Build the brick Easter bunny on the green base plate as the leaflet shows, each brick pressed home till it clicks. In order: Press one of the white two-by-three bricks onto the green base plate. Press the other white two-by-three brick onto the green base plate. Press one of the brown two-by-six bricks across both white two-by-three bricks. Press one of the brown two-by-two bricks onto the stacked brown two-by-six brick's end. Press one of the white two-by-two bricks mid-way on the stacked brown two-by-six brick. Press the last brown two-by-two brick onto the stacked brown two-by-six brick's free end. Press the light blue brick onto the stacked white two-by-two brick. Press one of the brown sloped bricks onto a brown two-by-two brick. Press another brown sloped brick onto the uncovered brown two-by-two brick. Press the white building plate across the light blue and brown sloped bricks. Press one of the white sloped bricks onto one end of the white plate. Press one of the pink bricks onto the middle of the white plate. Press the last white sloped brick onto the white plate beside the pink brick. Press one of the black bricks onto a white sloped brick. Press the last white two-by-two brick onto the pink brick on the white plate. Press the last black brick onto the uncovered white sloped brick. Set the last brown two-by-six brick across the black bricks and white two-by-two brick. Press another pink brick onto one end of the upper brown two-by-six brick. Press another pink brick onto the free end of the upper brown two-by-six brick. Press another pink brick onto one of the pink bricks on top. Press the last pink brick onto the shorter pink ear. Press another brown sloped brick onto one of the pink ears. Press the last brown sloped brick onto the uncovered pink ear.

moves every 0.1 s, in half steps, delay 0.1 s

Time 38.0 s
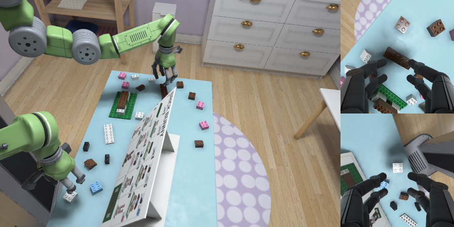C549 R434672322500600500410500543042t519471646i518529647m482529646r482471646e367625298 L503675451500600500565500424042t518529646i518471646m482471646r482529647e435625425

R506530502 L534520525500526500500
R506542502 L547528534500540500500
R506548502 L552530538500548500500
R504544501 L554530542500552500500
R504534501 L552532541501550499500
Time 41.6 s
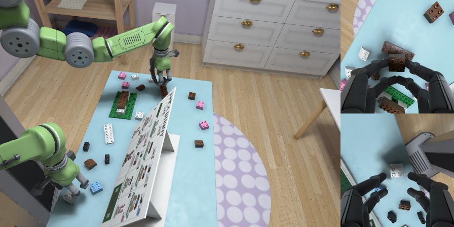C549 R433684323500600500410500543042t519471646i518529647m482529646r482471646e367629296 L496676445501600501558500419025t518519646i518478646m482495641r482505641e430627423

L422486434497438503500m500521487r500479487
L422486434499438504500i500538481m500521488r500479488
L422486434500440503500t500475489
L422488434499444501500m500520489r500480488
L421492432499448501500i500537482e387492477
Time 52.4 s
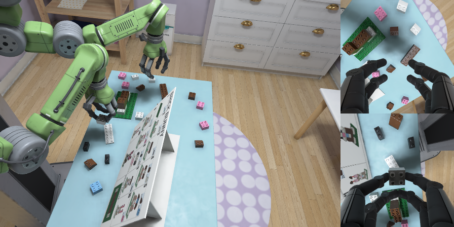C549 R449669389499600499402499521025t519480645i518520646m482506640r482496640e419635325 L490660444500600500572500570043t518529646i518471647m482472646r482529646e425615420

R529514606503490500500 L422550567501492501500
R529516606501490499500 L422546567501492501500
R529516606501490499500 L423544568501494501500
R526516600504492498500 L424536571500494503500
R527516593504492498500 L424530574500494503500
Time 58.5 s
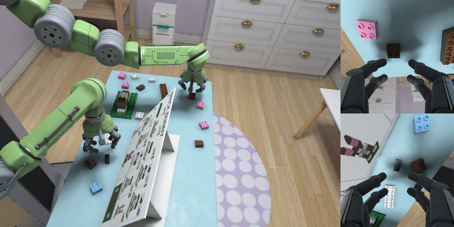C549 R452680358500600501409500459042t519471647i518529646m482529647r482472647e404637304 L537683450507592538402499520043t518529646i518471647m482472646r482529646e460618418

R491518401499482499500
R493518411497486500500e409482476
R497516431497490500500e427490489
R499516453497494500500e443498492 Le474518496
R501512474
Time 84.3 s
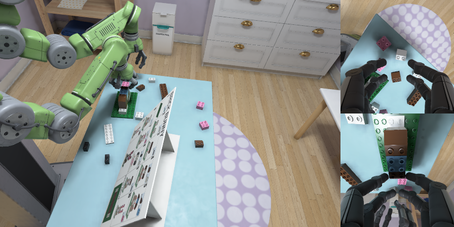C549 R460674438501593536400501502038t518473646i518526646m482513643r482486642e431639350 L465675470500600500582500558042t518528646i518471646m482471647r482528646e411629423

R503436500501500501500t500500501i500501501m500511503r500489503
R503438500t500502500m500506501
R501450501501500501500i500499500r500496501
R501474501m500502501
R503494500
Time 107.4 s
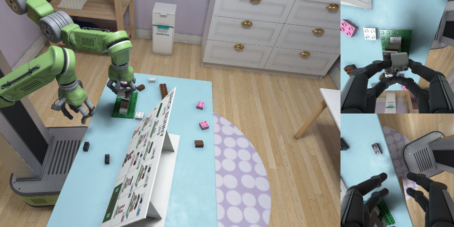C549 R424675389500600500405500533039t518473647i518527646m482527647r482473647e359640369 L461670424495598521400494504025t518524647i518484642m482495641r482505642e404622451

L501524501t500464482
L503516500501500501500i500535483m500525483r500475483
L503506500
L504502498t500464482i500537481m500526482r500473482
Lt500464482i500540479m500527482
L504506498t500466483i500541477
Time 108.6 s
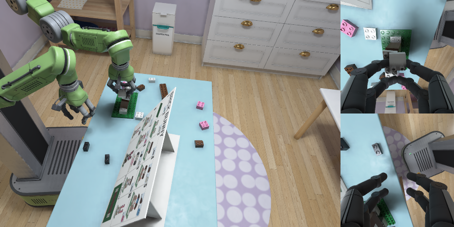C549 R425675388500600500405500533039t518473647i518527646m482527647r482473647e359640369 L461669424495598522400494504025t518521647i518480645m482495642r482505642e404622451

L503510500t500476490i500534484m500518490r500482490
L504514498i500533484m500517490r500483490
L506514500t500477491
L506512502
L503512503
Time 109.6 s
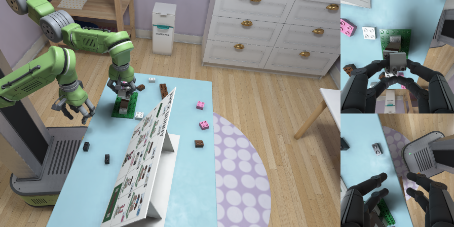C549 R425675389500600500405500533039t518473647i518527646m482527647r482473647e359640369 L461670424494597523400493503025t518522647i518481644m482495642r482506642e405621450

L503534503t501475489i500529488
Lt501472488i500530487m500518490r500482490
Lt500466484i500535483m500524485r500476485
Lt500464482i500538481m500527482r500473482
L503524503i500538480
L504516501501500501500
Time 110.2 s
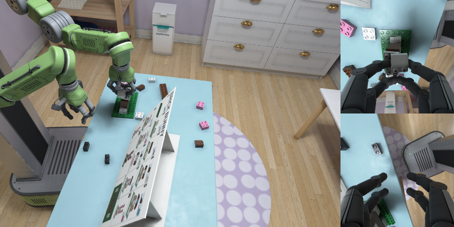C549 R424675389500600500405500533039t518473647i518527646m482527647r482473647e360640370 L461671424494597522400493504024t518523647i518483643m482496641r482505642e405622450

L506506500
L507506501504502501500
L509508502506502502500t500465483i500538480m500525483r500474483
L507512501504502504500t500467484i500537480m500524484r500475484
Lt500475489i500529487m500518489r500481489
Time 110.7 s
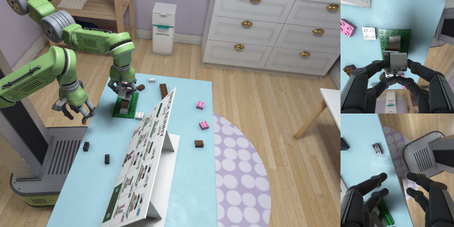C549 R425675388500600500405500533039t518473647i518527646m482527647r482473647e359640369 L461670424492597524400491504025t518522647i518482644m482496641r482505642e405621450

L504514501t500491497i500511497m500507497r500493497
Lt500501500i500501500m500500501r500501500
Lt500501500i500499500m500499500
Lt500501500i500498501m500499500r500501500
Lt500501500i500497501m500498499r500501500
Lt500504500i500492502m500492501r500508501
Lt500507499i500486503m500483503r500516503
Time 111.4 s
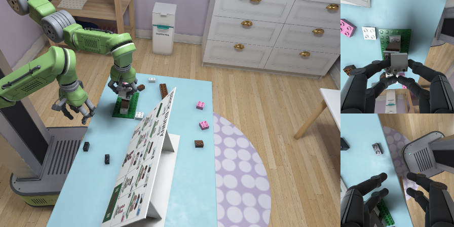C549 R425675389500600500405500533039t518473647i518527646m482527647r482473647e359640369 L462670424492597524401491505028t518526647i518481643m482493642r482508642e406621449

Lt500506499i500482504m500482504r500517503
Lt500501500i500480505m500486503r500514503
Lt500498500i500480505m500492502
Li500481504m500496501r500504501
Li500482504
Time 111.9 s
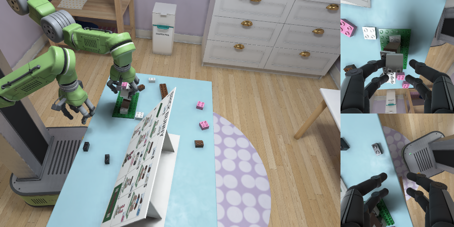C549 R425675389500600500405500533039t518473647i518527646m482527647r482473647e359640369 L462670424493597524400491505042t518531647i518472644m482474646r482526646e406620449

L503516503i500490501m500498500r500502500
L504506501500500500500i500502500
L497498500495498490500i500511499r500501500
L493494499490496481500i500514499
L496496499492496485500i500512499
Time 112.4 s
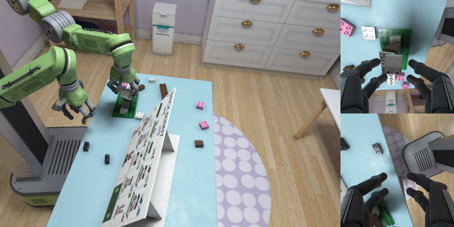C549 R425675388500600500405500533039t518473647i518527646m482527647r482473647e359640369 L461671424494597523400493504054t518530647i518459648m482471647r482529646e404622450

L501502501
hold
Lt500497500i500503500m500503500r500498500
Lt500492500i500508500m500508500r500492500
Lt500488500i500512500m500512500r500488500
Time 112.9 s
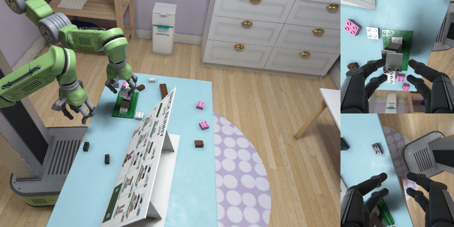C549 R425675389500600500405500533039t518473647i518527646m482527647r482473647e359640369 L461669424500598520400500502041t518528647i518471647m482472647r482528646e401625452

Lt500493498i500512497m500511497r500489497
Lt500480492i500530487m500529488r500471488
Lt500469483i500544473m500540475r500460475
Lt500466482i500546471m500537476r500463476
Lt500465481i500547470m500529480r500471480
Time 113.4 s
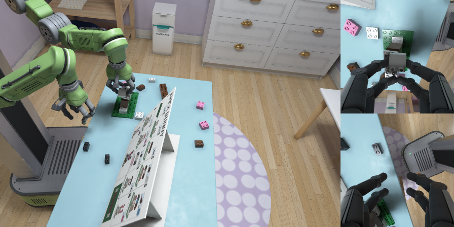C549 R425675389500600500405500533039t518473647i518527646m482527647r482473647e359640369 L460669424500598520400500503025t518520646i518479646m482495640r482505640e401625452

Lm500529481r500472481
hold
hold
L504502498
L504500498
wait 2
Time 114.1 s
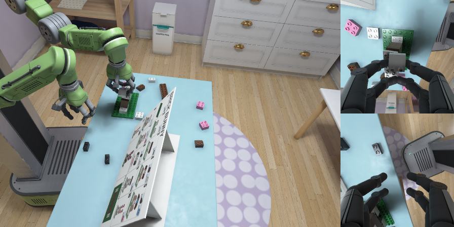C549 R425675389500600500405500533039t518473647i518527646m482527647r482473647e359640369 L461669424500598520400500503025t518519645i518479646m482496640r482505640e401624452

hold
Lt501467482i500547471m500528481r500472481
hold
hold
R504502496e477502493 L503508497503500500500
R506502484e473500497 L502512491506500500500
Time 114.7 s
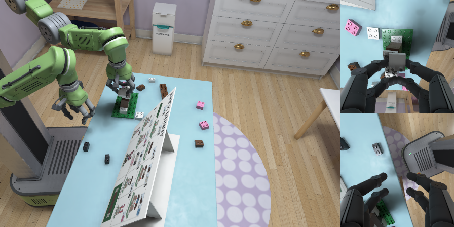C549 R425675389500600500405500533039t518473647i518527646m482527647r482473647e359640369 L460669424500598520400500503025t519519645i518479646m482496640r482505640e401624452

R510502471 L499514492507500498500
R510500461 L498512496502500494500
R512502457 L494514500501500490500
R513502452 L493514502499500489500
R513502455 L492516503501500487500
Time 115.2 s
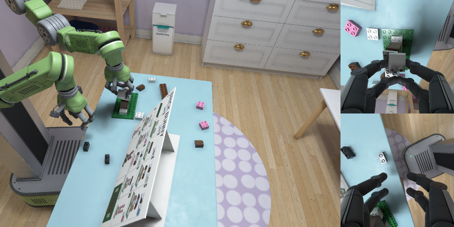C549 R426675380500600501405500533039t518473647i518527646m482527647r482473647e359640372 L459670423505597523400504502025t519519645i518479646m482496640r482505640e399626452

R512502462 L490516502499500486500
R508502475 L489518503499500486500
R506502487 L489518503499500489500
R505502494 L492516503501500490500
L493516505501500493500
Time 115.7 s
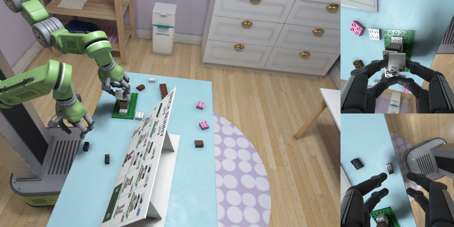C549 R428675372500600501405500533039t518473647i518527646m482527647r482473647e360639375 L457671423517596521401517503024t519519645i518479646m482496640r482505640e391631455

L496516504501500496500
hold
L502514504
hold
hold
L500514503501500496500
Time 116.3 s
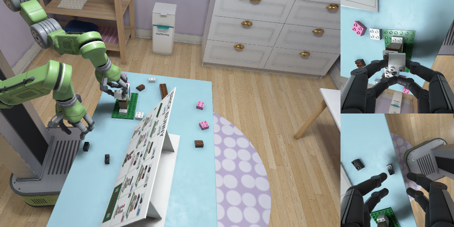C549 R428675371500600500405500533039t518473647i518527646m482527647r482473647e360640375 L456671423521595521402521503024t519519645i518479646m482496640r482505640e389633456

L499514501500500484500t499467482i501548471m500528480r500471481
L497514500500500476500i501548471
L496514502500500473500i501548470
L496514502501500474500i501548471r500471480
L499514501501500477500i501547471
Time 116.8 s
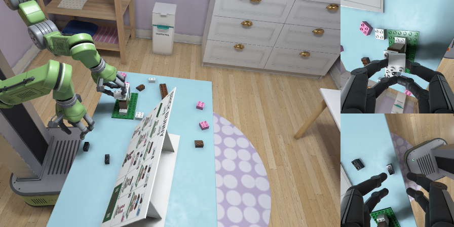C549 R428675371500600500405500533039t518473647i518527646m482527647r482473647e360640375 L455671423536591521407536503024t518519645i518479646m482496640r482505641e383637460

Re470492503 L499510501500500484500i501547471e469538520
L500504503501500493500i501547471e477524514
L501498501i501547471e484508509
L501492501i501547471e486496506
L500494500e486498509
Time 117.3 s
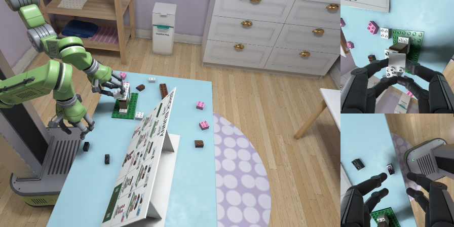C549 R428675371500600500405500533039t518473647i518527646m482527647r482473647e360639375 L455671423546586521412547503025t518519645i518479646m482496640r482505640e378642462

Le486498509
hold
hold
R509484511t500504500i500497500m500497500r500503500 L502488507
R518466524500498500500t500506500i500495500m500495500r500505500 L498472517499504504500
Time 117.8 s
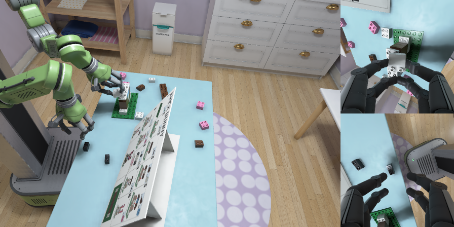C549 R428675372500600500405500533039t518473647i518527646m482527647r482473647e360639375 L454669423546586521412547503025t518519645i518479646m482496640r482505640e379642462

R533470550499492501500m500495500e505464486 L493468542499510510500e487494515
R546484575499488501500t500506500i500495500m500495500r500505500 L486474570500514518500
R554492590501486501500t500506500i500495500m500495500r500505500e531474490 L483478589502520525500e476498527
R558494594503486500500t500505500i500495500m500495500r500505500 L480482598502524531500
R560494596501484499500t500505500i500495500m500495500r500505500 L480484598503526532500
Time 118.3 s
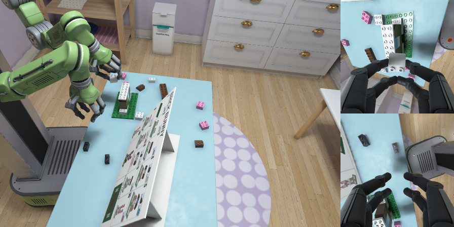C549 R438668388499600500403499524022t518482647i518520647m482520647r482480647e370633373 L450661438536592516407534514025t518519645i518479646m482496640r482505640e377642466

R560496596501482499500t500505500i500495500m500495500r500505500 L479486596505526534500
R558496594501482499500t500505500i500495500m500495500r500505500 L479484593508524531500
R558496594501482499500t500504500i500495500m500495500r500505500 L480484589507520528500
R558496591503484500500i500495500m500495500r500505500 L482488575507516522500
R556498587503486500500t500504498i500495498m500494498r500505498 L488492556506510514500
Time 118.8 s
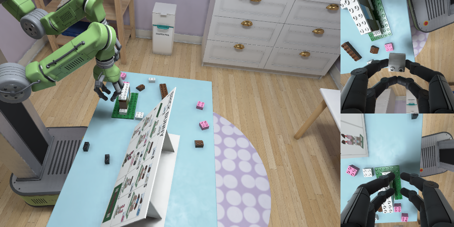C549 R452666413499600499400499509008t518489647i518513647m482513647r482487647e390631380 L443655462514598514407508535025t518519645i518479646m482496640r482505640e373632471

R548498575501490499500t500512495i500484493m500484493r500516493 L496498531505506507500
R537502557501492499500t500500501i500499500m500499500r500501500
R522516533t500497502m500503502
R511530512
R504532501
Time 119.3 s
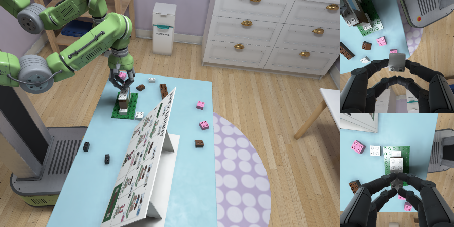C549 R461667427499600499400499502002t519491647i518509646m482509646r482491646e403629390 L442654468510598516408503539025t518519645i518479646m482496640r482505640e372627472

R503526500
R504520501
R504516501 L503506500
R504520501
R503528500
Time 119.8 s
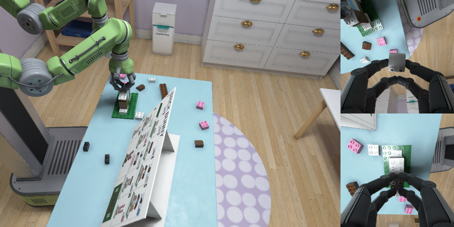C549 R461670427500600500400500502003t519491647i518510646m482510646r482490646e403632390 L441654468510598516408503539025t518519645i518479646m482496640r482505640e372627472

R503534500
R501538499
Rt500499500i500501501
Ri500501502m500502502
R500536497
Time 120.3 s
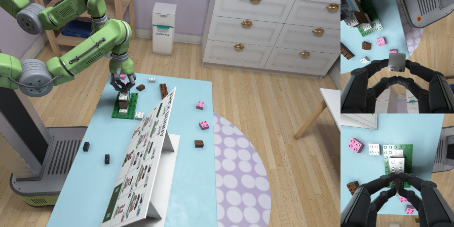C549 R461671427501600501400501502003t519490646i518509645m482509645r482490646e403633390 L441654468510598516408503539025t518519645i518479646m482496640r482505640e372627472

Rt500502500i500498500m500497500r500504499
Rt500508497i500490496m500490496r500512495
Rt500513494i500483492m500482492r500519491
R496532499i500484492m500484492r500516492
R489530498t500508497i500485493m500485492r500513494
Ri500485492m500484492r500514494
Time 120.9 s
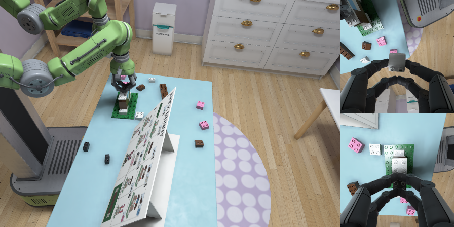C549 R462672427501600500400501502000t518495643i518506644m482506645r482495643e403634390 L441654468510598516408503539025t518519645i518479646m482496640r482505640e372627472

hold
hold
hold
R497520500m500485492
R501512501
R503504500i500486493
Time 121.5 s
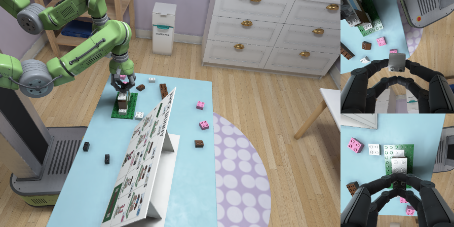C549 R461672427501600500400501502000t518495644i518506644m482506644r482495644e403633390 L441654468510598516408503539025t518519645i518479646m482496640r482505640e372627472

R503496500t500508497m500486493r500513494
R501480499t500507498i500488495m500488495r500512495
R494468492500502500500t500492502i500507502m500507502r500492502
R474474472500506500500t500486502i500513502m500513502r500486502
R453490448500510500500t500482502i500518502m500518502r500481502 L504504496500498500500
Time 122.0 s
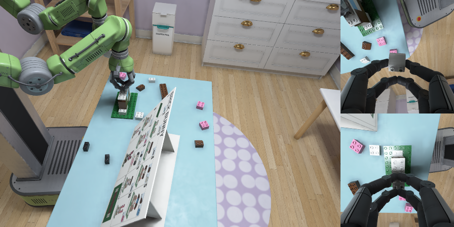C549 R460667427500600500400500502000t518494645i518507645m482507645r482495645e402631390 L441654468510598516408503539025t518519645i518479646m482496640r482505640e371627472

R441506431499512501500t500484501i500517501m500517501r500483501 L512510481500496500500
R435514426499514501500 L520516459500492500500
R433518425500516503500r500494500 L529524437500486500500e505488494
R433520425500518503500 L538528421500482500500e516482488
R433520425499518501500 L543530410500476500500e527484479
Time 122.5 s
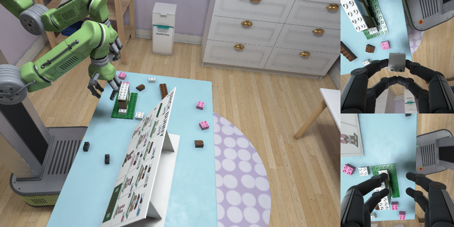C549 R445666410500600501401500514037t518473647i518526647m482526647r482474646e384632378 L444656461509598516406503533025t518519645i518479646m482496640r482505640e376626471

R432520426499516501500 L544532405499474499500e534488471
R436520430499514501500 L544532402499472499500
R442524438497512503500 L542534404499472499500e537494461
R464532460497508503500 L541532408499476499500
R483538480 L538532418499480499500
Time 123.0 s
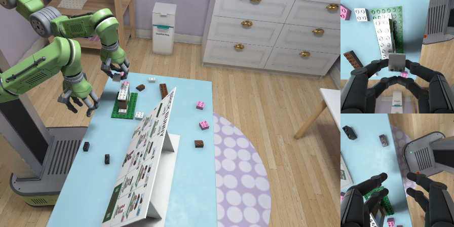C549 R427670391500600501404500527038t518473647i518527647m482527647r482473646e362634370 L454663436504598519401502510025t518519645i518479646m482496640r482505640e391623460

R497526495 L529530440499486499500
L518530465
R503504503 L509520484497498497500
hold
hold
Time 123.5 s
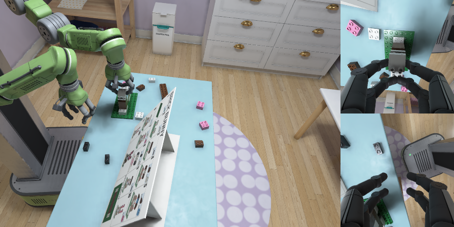C549 R425675388499600500404500529038t518473647i518527647m482527647r482473646e359637369 L460669423502598519400503499024t518519645i518479646m482496640r482505640e399625452

hold
L504510504
L503514505500502500500
L503516503
L503512500
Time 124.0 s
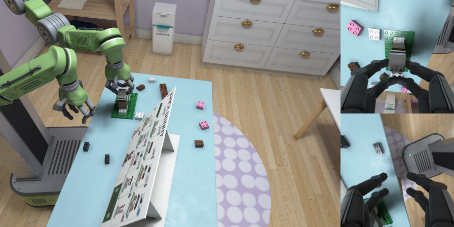C549 R425675388499600500404499529038t518473647i518527647m482527647r482473646e359637369 L460670423503598518400504500024t518519645i518479646m482496640r482505640e399626453

L504508498
L504508501
hold
L501508501
L501508499
L503510497
